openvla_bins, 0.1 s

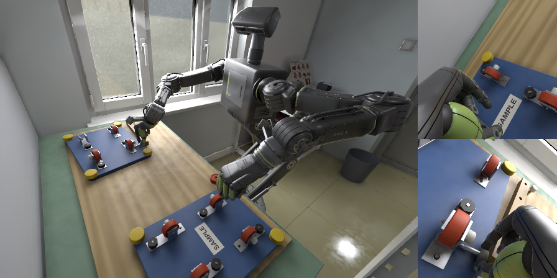R -332 17 925, -14 87 47, -69 -43 59, 5, tips 15 32 124, 16 61 126, 7 43 74, -10 40 66, -21 39 60. L 60 150 511, -8 85 52, 99 0 16, 14, tips 15 -26 124, 15 -67 125, 6 -44 74, -9 -40 66, -21 -39 59. Base. Camera 565, 8 -85 -52

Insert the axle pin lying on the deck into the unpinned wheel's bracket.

128 128 128 128 128 128 0 128 132 127 129 125 127 128 128 127 128 128 127 128 128 127 128 128 128 128 128 128 38 128 128 128 128 128 128 128 128 128 128 128 128 128 128 128 128 128 128
